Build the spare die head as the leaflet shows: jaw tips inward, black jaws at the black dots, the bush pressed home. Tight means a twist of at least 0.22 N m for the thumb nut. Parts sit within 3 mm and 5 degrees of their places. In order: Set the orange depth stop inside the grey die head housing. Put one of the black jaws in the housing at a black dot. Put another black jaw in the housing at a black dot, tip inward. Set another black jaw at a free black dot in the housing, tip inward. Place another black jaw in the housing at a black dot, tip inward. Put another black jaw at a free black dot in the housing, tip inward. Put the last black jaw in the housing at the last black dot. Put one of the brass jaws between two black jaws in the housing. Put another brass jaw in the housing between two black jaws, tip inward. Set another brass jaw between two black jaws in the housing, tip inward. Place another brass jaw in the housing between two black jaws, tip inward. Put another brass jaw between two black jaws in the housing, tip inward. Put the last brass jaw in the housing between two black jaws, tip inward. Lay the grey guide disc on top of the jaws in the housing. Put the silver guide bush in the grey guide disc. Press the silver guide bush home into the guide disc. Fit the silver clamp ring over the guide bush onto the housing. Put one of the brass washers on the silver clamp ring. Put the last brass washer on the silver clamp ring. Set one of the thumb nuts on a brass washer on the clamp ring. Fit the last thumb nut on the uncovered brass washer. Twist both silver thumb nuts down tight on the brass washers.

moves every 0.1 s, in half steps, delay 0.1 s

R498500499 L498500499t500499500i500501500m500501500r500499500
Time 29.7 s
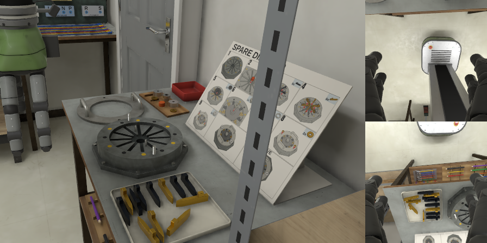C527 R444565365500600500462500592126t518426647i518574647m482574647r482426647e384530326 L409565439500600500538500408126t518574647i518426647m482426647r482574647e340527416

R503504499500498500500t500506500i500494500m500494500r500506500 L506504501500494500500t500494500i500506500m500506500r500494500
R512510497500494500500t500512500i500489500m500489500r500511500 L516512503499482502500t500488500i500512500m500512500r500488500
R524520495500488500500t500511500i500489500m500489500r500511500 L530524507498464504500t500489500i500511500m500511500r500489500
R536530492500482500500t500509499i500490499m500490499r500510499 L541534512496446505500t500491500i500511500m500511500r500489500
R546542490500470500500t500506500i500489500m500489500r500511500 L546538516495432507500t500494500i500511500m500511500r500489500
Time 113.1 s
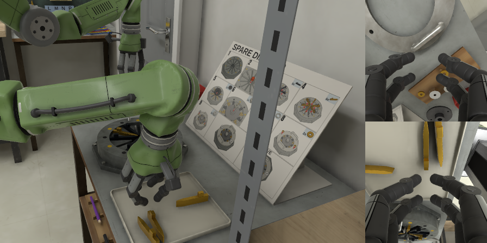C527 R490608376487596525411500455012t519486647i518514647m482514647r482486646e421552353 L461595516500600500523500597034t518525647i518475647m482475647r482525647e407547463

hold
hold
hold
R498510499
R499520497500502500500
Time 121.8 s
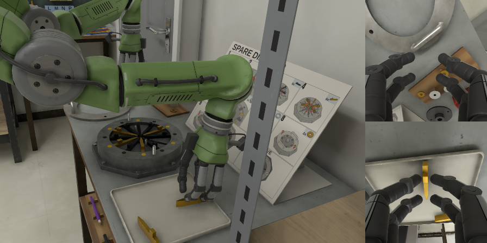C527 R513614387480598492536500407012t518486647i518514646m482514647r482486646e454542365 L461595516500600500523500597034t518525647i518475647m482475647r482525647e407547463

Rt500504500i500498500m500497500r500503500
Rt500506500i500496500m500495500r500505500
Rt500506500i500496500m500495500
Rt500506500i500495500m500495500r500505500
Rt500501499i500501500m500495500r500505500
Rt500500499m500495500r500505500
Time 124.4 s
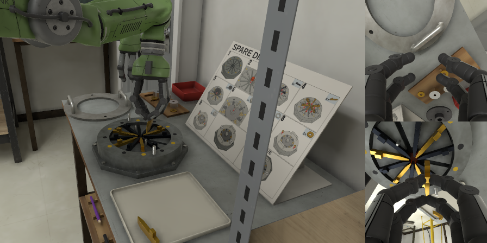C527 R480593444502596471600500506002t518494646i518511646m482504645r482495645e442525394 L461595516500600500523500597034t518525647i518475647m482475647r482525647e407547463

R468538552500470500500
R484544526502484501500
R495536507
R500520496
hold
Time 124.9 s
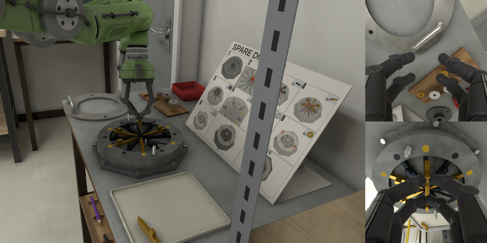C527 R476602452506596471598500520002t518494646i518511646m482504645r482495645e441528400 L461595516500600500523500597034t518525647i518475647m482475647r482525647e407547463

hold
hold
R496502498501498498500
R496504498503496499500
R497508497503498499500
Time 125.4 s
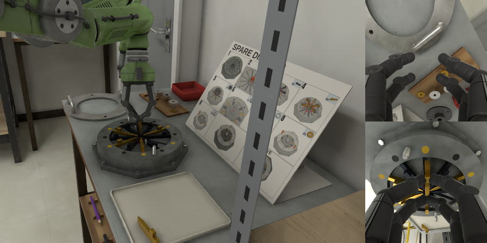C527 R475602451507596472598499521002t518494646i518511646m482504645r482495645e441529399 L461595516500600500523500597034t518525647i518475647m482475647r482525647e407547463

R497510497
R497512497
R498512499t500521488i500467480m500473482
R499512502
R498510504
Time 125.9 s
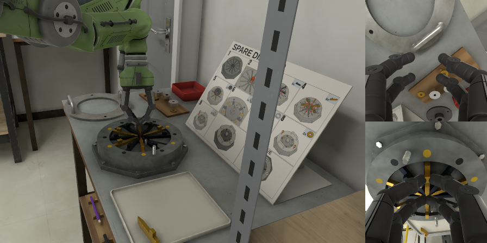C527 R475606451507596473598499522002t518494646i518511646m482504645r482495645e441530399 L461595516500600500523500597034t518525647i518475647m482475647r482525647e407547463

hold
hold
hold
Rt500516492i500474487m500479488r500521488
R499498497502500501500t500506498i500491497m500492497r500508497
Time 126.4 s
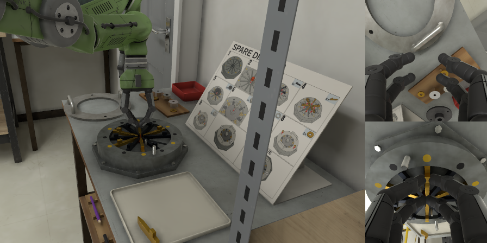C527 R475607452507596473598499522002t518494646i518511646m482505645r482495645e441530400 L461595516500600500523500597034t518525647i518475647m482475647r482525647e407547463

Rt500499500i500501500m500501500r500499500
R499496497500500500500r500499500
R499484497498500499500t500499499i500501499m500501499r500499499
R499468493498502499500t500498499i500502499m500502499r500498499
R501456472501514498500t500495500i500504500m500505500r500496500
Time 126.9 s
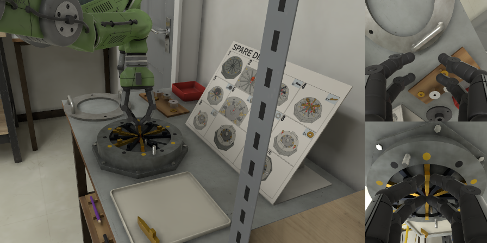C527 R475604452507596473598499521007t518491646i518514646m482507645r482492645e441529399 L461595516500600500523500597034t518525647i518475647m482475647r482525647e407547463

R505452443501532498500t500495500i500503500m500506501r500495501
R508470414502552496500i500500501
R511492396500570496500i500498500m500503501r500497501
R512508389498584495500
R509510395499592493500
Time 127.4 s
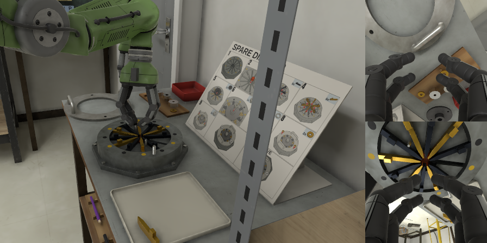C527 R478598427494596474592495461013t518486646i518515647m482513646r482487646e439532381 L461595516500600500523500597034t518525647i518475647m482475647r482525647e407547463

R509510401496594494500m500501500
R510510408496594494500r500499500
R510510413494594493500
R511510415493594495500
R513510416493592497500
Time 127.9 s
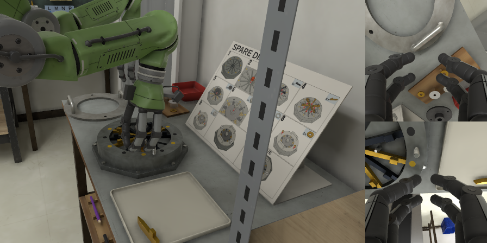C527 R481601404480596483527489404013t518486646i518515646m482514646r482486646e435538366 L461595516500600500523500597034t518525647i518475647m482475647r482525647e407547464

R516510415492592499500
R521510413492592499500
R523510409492592499500
R525510404491588500500
R527510400491582500500
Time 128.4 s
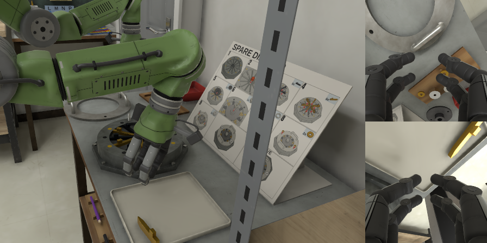C527 R486603382472596497452484414013t518486646i518515646m482514646r482486646e431543357 L461595516500600500523500597034t518525647i518475647m482475647r482525647e407547464

R525514404493568501500
R520518415495552502500
R514522443496532500500
R508524471496512498500
R502516490498502499500
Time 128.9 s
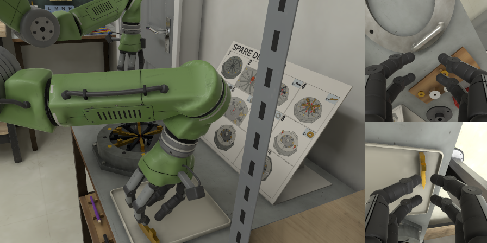C527 R491608364471596506421480442013t518486646i518515646m482514646r482486646e432546354 L461595516500600500523500597034t518525647i518475647m482475647r482525647e407547464

hold
hold
hold
R499506497
R499514497
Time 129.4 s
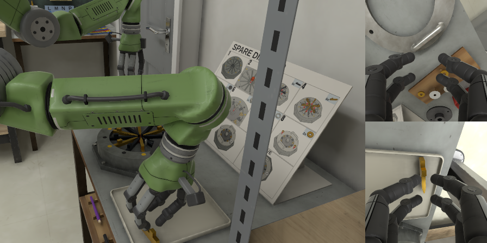C527 R491610364471596506421480442013t518486646i518515646m482514646r482486646e432546354 L461595516500600500523500597034t518525647i518475647m482475647r482525647e407547463

R498516499501500498500
R500514500
R501510503
R503506503
R504502502
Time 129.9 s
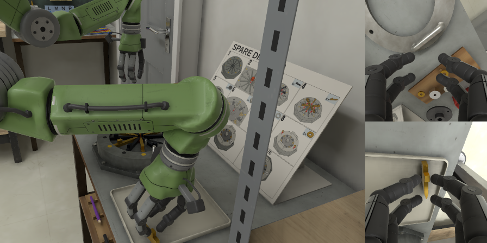C527 R492613364472596506421480442013t518486646i518515646m482514646r482486646e433548354 L461595516500600500523500597034t518525647i518475647m482475647r482525647e407547464

hold
hold
hold
Ri500499500m500499500r500501500
Rt500504500i500495500m500495500r500504500
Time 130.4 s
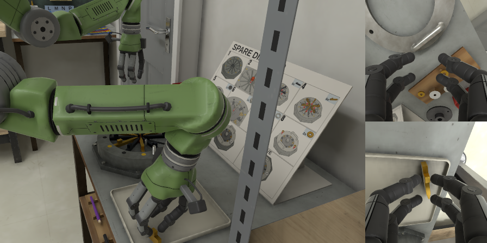C527 R492613364472596506421481442012t518486646i518514646m482514646r482486646e433548354 L461595516500600500523500597034t518525647i518475647m482475647r482525647e407547463

hold
Rt500504500i500495500m500495500r500505500
R498500499t500499500i500499500m500495500r500505500
Rt500499500m500495500r500505500
Ri500500499m500496500r500505500
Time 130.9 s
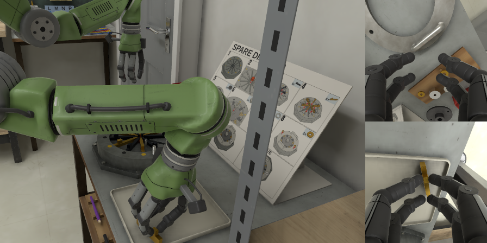C527 R492613364472596506421481442007t518488647i518511647m482507647r482493647e433548354 L461595516500600500523500597034t518525647i518475647m482475647r482525647e407547464

Rt500507497i500490496m500492496r500508496
Rt500515493i500478489m500481488r500519489
Rt500522489i500469482m500471481r500528481
R498498499t500522488i500470482m500471481r500528481
R498490499m500472482r500527482
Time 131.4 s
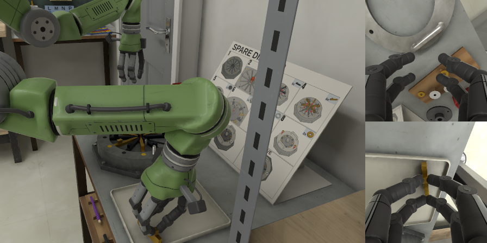C527 R492613364472596506421480442002t519491646i518508646m482505645r482495645e433548354 L461595516500600500523500597034t518525647i518475647m482475647r482525647e407547463

R498476499t500521489
R499460513500498500500
R498446534501494498500
R496448564503488497500
R494462592505482498500
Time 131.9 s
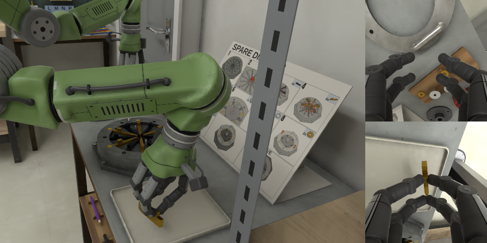C527 R492602374473596506425483437002t519491646i518508646m482505645r482495645e433544355 L461595516500600500523500597034t518525647i518475647m482475647r482525647e407547463

R492474606507478499500
R493478610510474498500
R493480609512470497500
R493480609512468497500
R493480609512470497500
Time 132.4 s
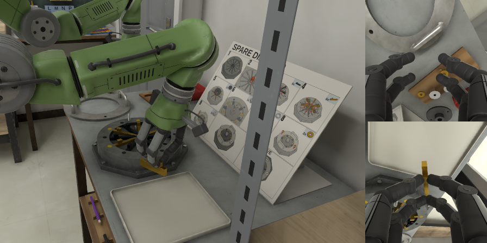C527 R490597402474596506442489420002t519491646i518508646m482505645r482495645e438543362 L461595516500600500523500597034t518525647i518475647m482475647r482525647e407547464

R493480609512470497500
R493482609512472499500
R496482608511474500500
R496498597511478500500
R498524578509484500500
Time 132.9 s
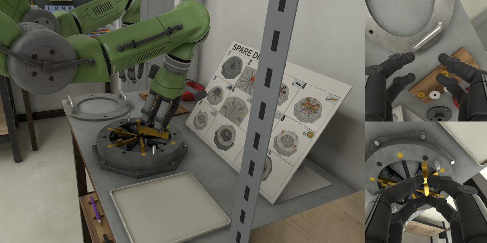C527 R489595433472596508465498406002t519491646i518508646m482505645r482495645e447541376 L461595516500600500523500597034t518525647i518475647m482475647r482525647e407547463

R499540548506490501500
R499540517504496500500
R500526500
hold
hold
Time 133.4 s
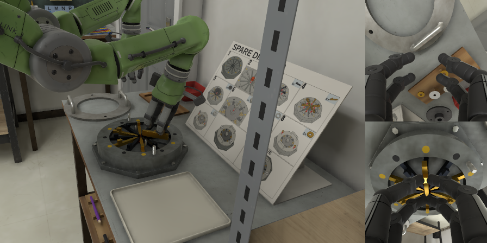C527 R489602437472596509468499405002t519491646i518508646m482505645r482495645e449543379 L461595516500600500523500597034t518525647i518475647m482475647r482525647e407547463

hold
R499502497500504500500
R499506497498508499500
R500510496
R499510497
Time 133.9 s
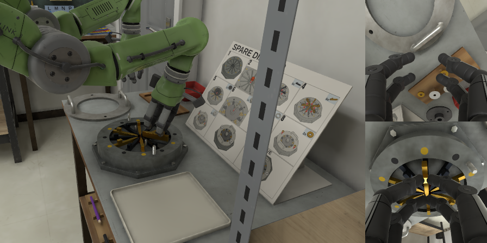C527 R489603437473596509465499406002t519491646i518508646m482505645r482495645e449543379 L461595516500600500523500597034t518525647i518475647m482475647r482525647e407547463

R499512497
R499512497
R502512496
R504510495
hold
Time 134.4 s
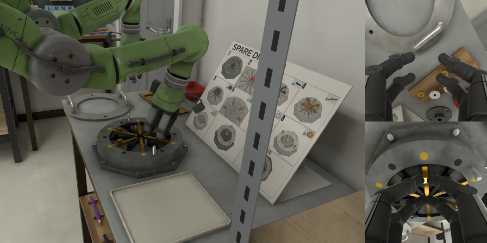C527 R489607437473596509465499406002t519491646i518508646m482505645r482495645e449544379 L461595516500600500523500597034t518525647i518475647m482475647r482525647e407547463

hold
hold
Rt500516492i500477488m500478487r500521488 L514500498499496497500t500502500i500497500m500498500r500503500
Rt500506498i500492497m500492497r500508497 L532504497500492496500t500507500i500492500m500493500r500508500
Rt500499500i500501500m500501500r500499500 L557510499500486491500i500493500m500493500
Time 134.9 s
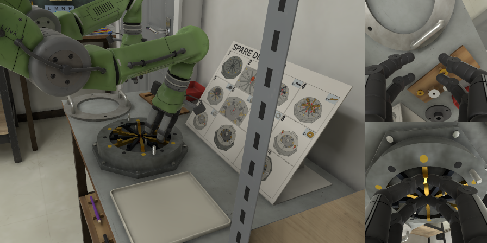C527 R489607437473596509465499406003t519490646i518509646m482505646r482495645e449544379 L465596516501600500520500598040t518528647i518472647m482473647r482528647e408547464

R501496498t500499500i500501500m500501500 L579514500498478484500
R502486496t500499499i500501499m500501499r500499499 L594514500497470477500
R503472488500502500500t500498499i500502499m500502499r500498499 L603516500500462471500
R515466461499514497500t500495500i500505500m500507500r500493500 L606516499503456469500
R527470433497530497500t500489501i500511501m500514501r500487501 L604514498505452465500
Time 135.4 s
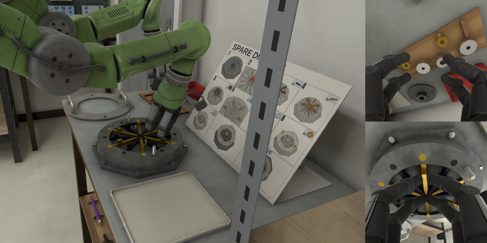C527 R493601431475596511458499409013t519485646i518514646m482511646r482489645e448544377 L494601517524597504485500599048t518532647i518468647m482468647r482533647e417549468

R534478412494552493500t500489501i500512501m500515501r500485501 L603514495509452465500
R538486403493570490500r500489501 L604516493510454467500
R538490405490578489500i500505500m500506500 L605518494511456470500
R536492413487582490500 L605518496512460473500
R536494418485582494500 L596518495512466477500
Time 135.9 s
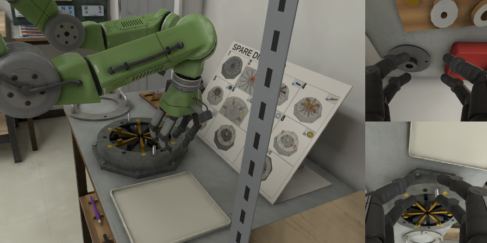C527 R502598409491598515413500450033t519475647i518524646m482524646r482476646e441548364 L520606517541588524450500587048t518532647i518468647m482468647r482533647e426548466

R537494420485582495500r500499500 L585518496513474482500
R537492416484582497500 L563516497507484488500
R538492414484580497500 L537512497
R538492414485572500500 L514506498502498496500
R535492421488558501500 L503500497
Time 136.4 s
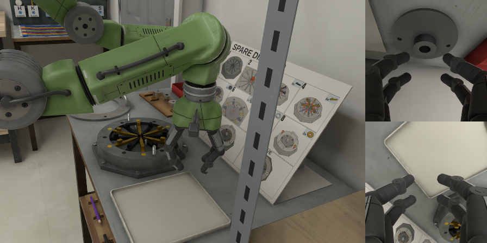C527 R513596386500600504402499522033t519475647i518525646m482525646r482475646e441549360 L535610517545583534439500579048t518532647i518468647m482468647r482533647e437543466

R527492440493538501500
R516496459495520502500
R509498480
hold
hold
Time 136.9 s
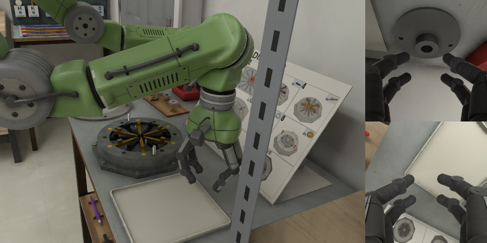C527 R518595377499600500408499540033t519475647i518525646m482525646r482475646e444548359 L536610517545582535439500579048t518532647i518468647m482468647r482533647e437543466

hold
hold
hold
R498498499 L497496501
hold
hold
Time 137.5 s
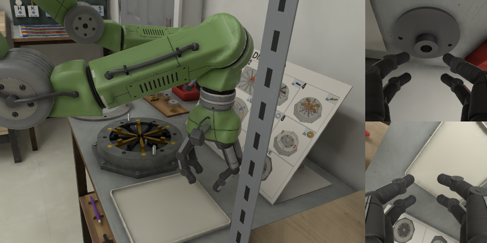C527 R518595377500600500408500540033t519475647i518525646m482525646r482475646e444548359 L535610517545582535439500579048t518532647i518468647m482468647r482533647e437543466

hold
L498510499
L499522497
L499526497499500502500
L498518499
L498508499
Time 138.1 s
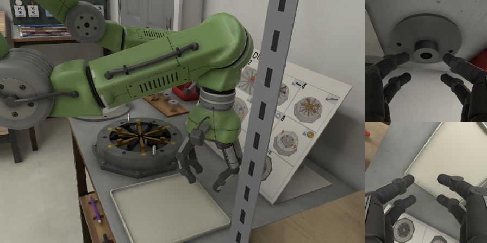C527 R518595377500600500408500540033t519475647i518525646m482525646r482475646e444548359 L536615517544583534439500579048t518532647i518468647m482468647r482533647e439542467

hold
hold
Lt500497500i500503500m500503500r500497500
Lt500495500i500505500m500505500r500495500
Lt500495500i500505500m500505500r500495500
Lt500495500i500505500m500505500r500495500
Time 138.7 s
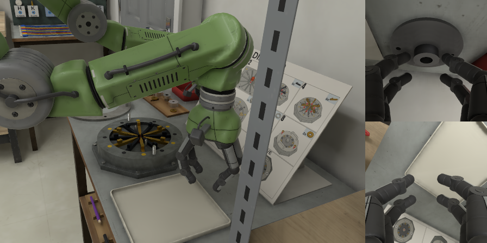C527 R518595377500600500408500540033t519475647i518525646m482525646r482475646e444548359 L536615517544583534439500579040t518528647i518471647m482472647r482529647e439542467

Lt500495500i500505500m500505500r500495500
Lt500494500i500505500m500505500r500495500
Lt500500499i500505500m500505500r500495500
Li500501500m500505500r500495500
Lm500505500r500495500
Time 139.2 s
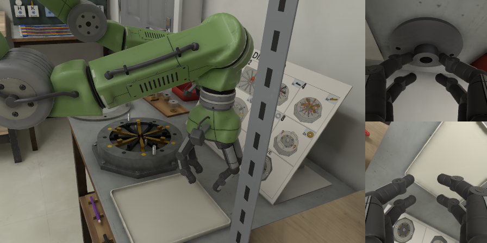C527 R518595377500600500408500540033t519475647i518525646m482525646r482475646e444548359 L536615517544583534439500579034t518525647i518475647m482478647r482522647e439542467

Lm500505500r500495500
Lt500501501m500505500r500495500
Lm500505500r500495500
Lm500505500r500495500
Lm500505500r500495500
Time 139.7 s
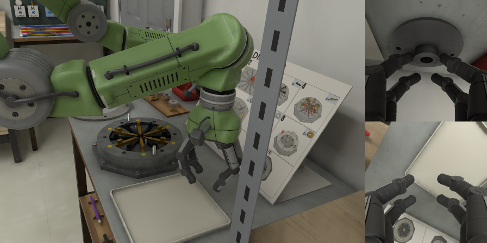C527 R518595377500600500408500540033t519475647i518525646m482525646r482475646e444548359 L536615517544583534439500579036t518527647i518475647m482486647r482515647e439542467

Lm500506500r500495500
Lm500506500r500495500
Lm500506500r500494500
Lm500505500r500494500
Lt500489497i500514496m500512494r500488494
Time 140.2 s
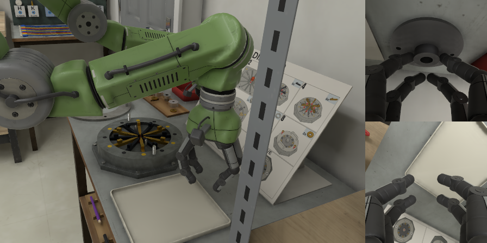C527 R518595377500600500408500540033t519475647i518525646m482525646r482475646e444548359 L536615517544583534439500579036t518527647i518475647m482493647r482508647e439542467

Lt500480493i500527489m500524485r500477485
Lt500478491i500532486m500528481r500473482
Lt500477490i500534484m500530480r500471480
Lt500478491i500532486m500527482r500473482
Lt500485495i500522492m500519489r500481490
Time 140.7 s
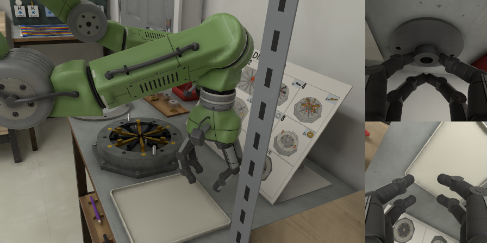C527 R518595377500600500408500540033t519475647i518525646m482525646r482475646e444548359 L536615517544583534439500579030t518523646i518477646m482496646r482505645e439542467

Lt500490497i500516495m500513493r500487494
hold
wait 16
L496486500
L495472502
L489446504t500487496i500518494m500516492r500485492
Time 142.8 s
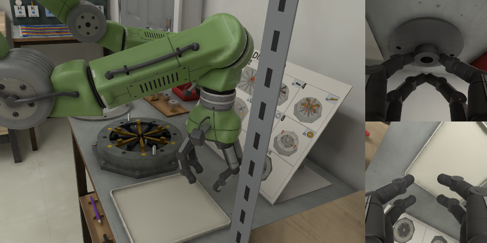C527 R518595377499600500408500540033t519475647i518525646m482525646r482475646e444548359 L535613517544583534439500579031t518524647i518477646m482495646r482506646e437543467

L478428501t500485495i500522492m500519489r500481490
L448428488t500482493i500525490m500522487r500478487
L422438474t500480492i500528488m500525484r500475485
L405458462t500477491i500531486m500528482r500472482
L399470455t500475489i500534483m500531479r500470479
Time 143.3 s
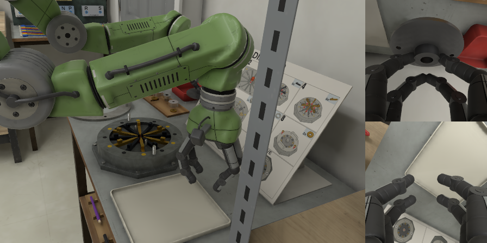C527 R518595377499600500408499540033t519475647i518525646m482525646r482475646e444548359 L520597513545583534439500579030t518523646i518478646m482496645r482505645e421551461

L398480455502502501500r500470480
L400482454
L403484448t500476490
L409484438
L427488422
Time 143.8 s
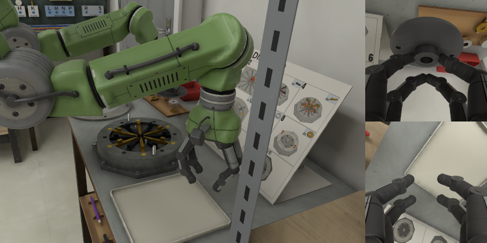C527 R518595377499600500408499540033t519475647i518525646m482525646r482475646e445548359 L494593499545582534440499580029t518523646i518478646m482496645r482505645e395557449

L447490407
L464494394
L476496391498502499500
L481498389
L480498388
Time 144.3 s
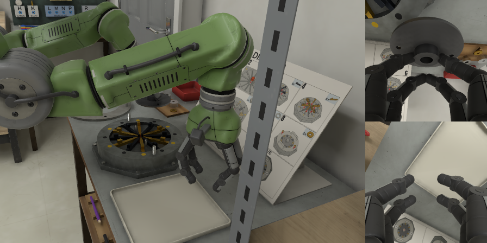C527 R518595377499600500408499540033t519475647i518525646m482525646r482475646e445548359 L485592471546582534441500580029t518523646i518478646m482496645r482505645e381556447

L480498388
L480500393499502502500
L482512402
L485524419
L491532452
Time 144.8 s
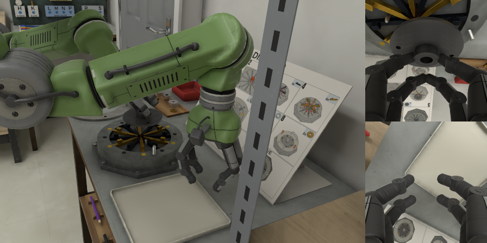C527 R518595377500600500408500540033t519475647i518525646m482525646r482475646e445548359 L481596443545582534441499581029t518523646i518478646m482496645r482505645e381556450

L495530482
L495518496
L496504498
hold
hold
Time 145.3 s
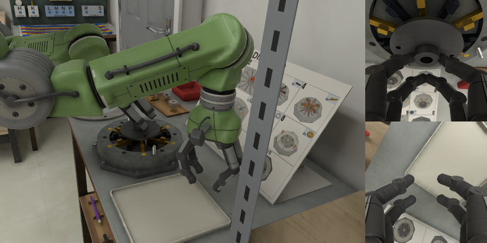C527 R518595377500600500408500540033t519475647i518525646m482525646r482475646e445548359 L480599442545583534441499581029t518523646i518478646m482496645r482505645e381557451

L498500499498494499500
L500502500497490501500
L500504500
L498506499
L496510500
